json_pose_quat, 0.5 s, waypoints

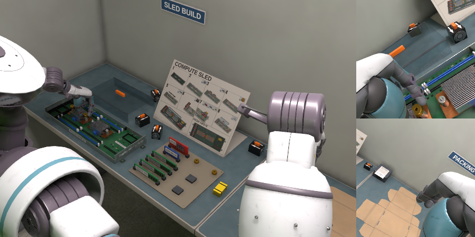R 429 -546 531, 0 0 -100, 100 0 0, 119, tips 21 -14 152, 30 130 154, 6 130 155. L 600 508 60, 0 0 -100, -100 0 0, 0, tips 7 -46 153, 37 -70 155, 9 -55 87. Base. Camera -206 -756 1133, 60 52 -60, 67 -75 2
{"right": {"position": [0.429, -0.546, 0.531], "rotation": [0.000, 0.707, 0.707, -0.001], "gripper": 0.119, "thumb": [0.021, -0.014, 0.152], "index": [0.030, 0.130, 0.154], "middle": [0.006, 0.130, 0.155]}, "left": {"position": [0.600, 0.508, 0.060], "rotation": [0.002, -0.708, 0.706, -0.001], "gripper": 0.000, "thumb": [0.007, -0.046, 0.153], "index": [0.037, -0.070, 0.155], "middle": [0.009, -0.055, 0.087]}, "base": [0.000, 0.000, 0.000]}

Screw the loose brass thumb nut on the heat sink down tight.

{"right": {"position": [0.429, -0.545, 0.531]}, "left": {"position": [0.601, 0.509, 0.059], "gripper": 0.012, "thumb": [0.021, -0.036, 0.153], "index": [0.025, -0.080, 0.155]}}
